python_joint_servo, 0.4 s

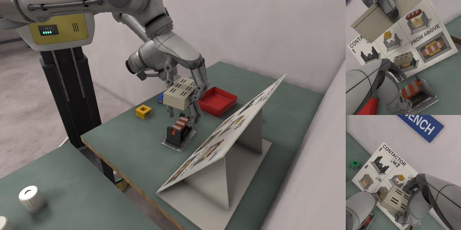R joints 96 8 -61 33 -107 62 -165, 777 181 251, 0 0 -100, 88 48 0, 51, tips 13 16 134, 25 83 135, 7 84 136, -11 84 131. L joints 43 33 -37 101 18 -101 72, 708 231 91, 0 0 -100, -88 -47 0, 60, tips 12 -12 134, 26 -88 135, 7 -90 135, -11 -44 71. Torso joints 740. Camera 1140 -105 515, -66 46 -60, 55 84 4
right.servo_j([1.671, 0.144, -1.067, 0.568, -1.872, 1.080, -2.877])
right.gripper.move(0.051)
right.move_thumb(0.013, 0.016, 0.134)
right.move_index(0.025, 0.083, 0.135)
right.move_middle(0.007, 0.084, 0.136)
right.move_ring(-0.011, 0.084, 0.131)
left.servo_j([0.753, 0.573, -0.653, 1.770, 0.306, -1.766, 1.248])
left.gripper.move(0.060)
left.move_thumb(0.012, -0.012, 0.134)
left.move_index(0.026, -0.088, 0.135)
left.move_middle(0.007, -0.090, 0.135)
left.move_ring(-0.011, -0.044, 0.071)
torso.move(0.740)

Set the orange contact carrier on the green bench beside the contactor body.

right.servo_j([1.671, 0.145, -1.067, 0.569, -1.872, 1.080, -2.877])
right.gripper.move(0.036)
right.move_thumb(0.015, 0.054, 0.123)
right.move_index(0.023, 0.063, 0.131)
right.move_middle(0.006, 0.070, 0.132)
right.move_ring(-0.010, 0.078, 0.130)
left.servo_j([0.721, 0.566, -0.669, 1.743, 0.283, -1.711, 1.247])
left.gripper.move(0.029)
left.move_thumb(0.015, -0.029, 0.134)
left.move_index(0.026, -0.070, 0.135)
left.move_middle(0.007, -0.072, 0.135)
